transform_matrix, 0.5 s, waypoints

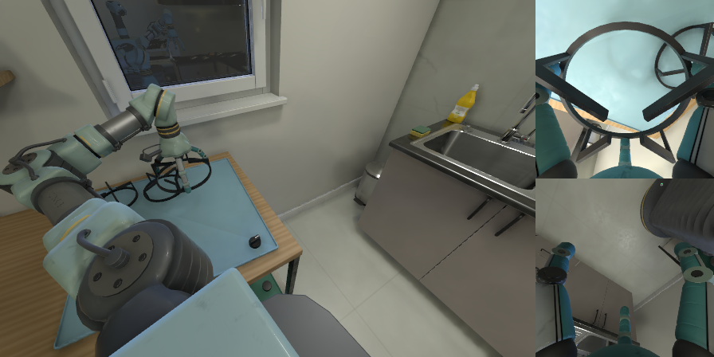R 352 -320 301, -1 0 -100, 0 100 0, 142, tips 0 -82 147, 71 41 147, -71 41 147. L 196 645 141, 0 0 -100, -71 70 0, 142, tips 0 95 137, 81 -47 138, -82 -46 138. Base. Head 50 40. Camera 87 65 557, 48 59 -65, 77 -64 -1
right matrix: -1.000 0.001 -0.009 0.352 0.001 1.000 0.001 -0.320 0.009 0.001 -1.000 0.301; gripper: 0.142; thumb: 0.000 -0.082 0.147; index: 0.071 0.041 0.147; middle: -0.071 0.041 0.147
left matrix: -0.702 -0.713 -0.003 0.196 -0.713 0.702 0.000 0.645 0.002 0.002 -1.000 0.141; gripper: 0.142; thumb: 0.000 0.095 0.137; index: 0.081 -0.047 0.138; middle: -0.082 -0.046 0.138
base: 0.000 0.000 0.000
head: 0.880 0.700

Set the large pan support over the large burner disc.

right matrix: -1.000 0.000 -0.003 0.345 0.000 1.000 -0.001 -0.319 0.003 -0.001 -1.000 0.303
left matrix: -0.701 -0.713 -0.004 0.189 -0.713 0.701 -0.001 0.647 0.004 0.003 -1.000 0.142; thumb: 0.000 0.075 0.145; index: 0.051 -0.031 0.148; middle: -0.053 -0.030 0.148
base: -0.110 0.021 0.057
